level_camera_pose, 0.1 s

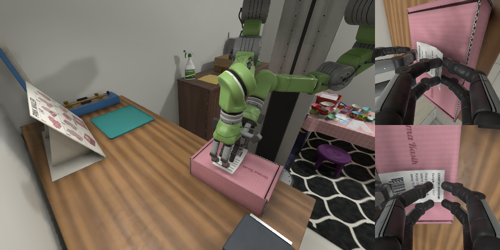R 118 389 406, 0 100 1, -63 1 -78, 13, tips 19 -15 147, 18 14 147, -18 14 146, -18 -14 146. L 172 392 474, -40 76 -50, 48 65 60, 0, tips 19 12 145, 18 0 140, -18 -1 141, -18 11 145. Base. Camera 1287, 0 54 84, 100 1 0
R529597351500600501437501422013t500500500i500500500m500500500r500500500 L543598368460576450548565560000t500500500i500500500m500500500r500500500 B500500500

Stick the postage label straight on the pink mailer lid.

R529598352500600501437501422013 Lt500495498i500508495m500509495r500493497
